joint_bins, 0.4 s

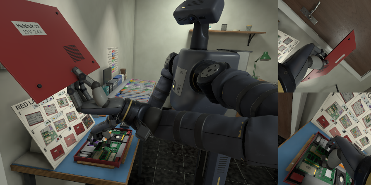R joints 22 -2 -50 104 -18 -102 57, 470 26 45, 0 0 -100, 97 -22 0, 15, tips 17 26 107, 17 66 108, 6 45 63, -10 42 56, -22 41 51. L joints 47 90 -67 139 -55 -55 -61, 482 322 443, 49 -13 86, -86 3 50, 0, tips 16 -41 124, 22 -53 125, 2 -50 125, -12 -48 118, -28 -53 108. Torso joints 707. Base. Camera 376 724 522, -11 -95 -29, -99 10 4

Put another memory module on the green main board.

134 128 116 116 133 129 148 0 128 128 128 128 128 128 128 128 128 128 128 128 128 128 128 128 129 128 128 127 128 130 0 128 128 128 128 128 128 128 128 128 128 128 128 128 128 128 128 128 128 128
